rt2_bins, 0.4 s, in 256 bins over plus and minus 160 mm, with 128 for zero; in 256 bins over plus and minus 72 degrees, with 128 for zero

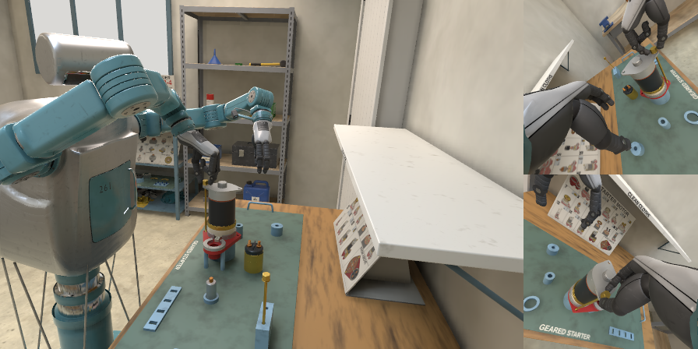R 416 23 1035, 0 0 -100, 96 -27 0, 7, tips 15 31 124, 16 62 125, 7 45 65. L 544 171 1048, 1 0 -100, -34 94 0, 71, tips 16 -4 124, 24 -90 125, 7 -90 125. Base. Camera 689 -817 1327, -13 95 -30, 99 15 4

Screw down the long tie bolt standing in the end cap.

0 127 128 129 128 128 217 234 128 128 128 127 129 128 128 126 132 128 128 128 128 128 128 66 128 128 128 128 128 128 128 128 128 128 128 128
